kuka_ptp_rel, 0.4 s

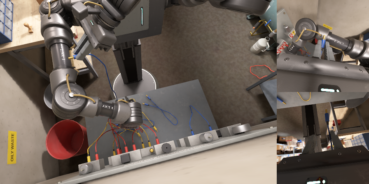R joints 92 2 -122 84 -76 47 155, 377 -102 236, -68 -12 -72, 17 -98 0, 45. L joints 125 6 -68 114 -59 4 144, 350 -159 679, 20 -76 -61, -97 -26 1, 10. Torso joints 915. Base. Camera 649 -33 1078, -33 4 -94, 22 97 -4

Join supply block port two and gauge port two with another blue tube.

L: GRIP(0.0)
